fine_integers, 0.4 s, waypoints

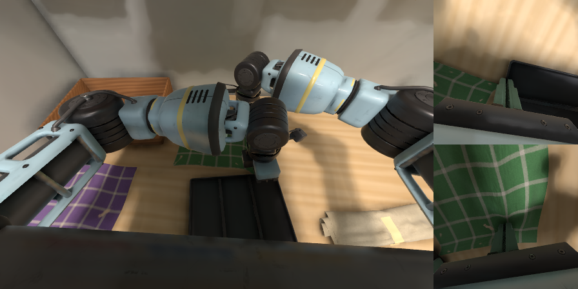R 580 -64 13, -1 0 -100, 100 -3 -1, 3. L 399 -107 24, 2 -16 -99, -99 -13 0, 4. Base. Head 3 55. Camera 208 4 430, 57 3 -82, 5 -100 0
58003,-6433,1335,-22526,-21823,77,328,39930,-10720,2351,22807,-19921,1818,379,0,0,0,528,9601

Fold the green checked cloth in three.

58163,-6544,935,-22543,-21866,55,555,39072,-10831,2328,22718,-19879,1669,478,5,1,-3,539,9587
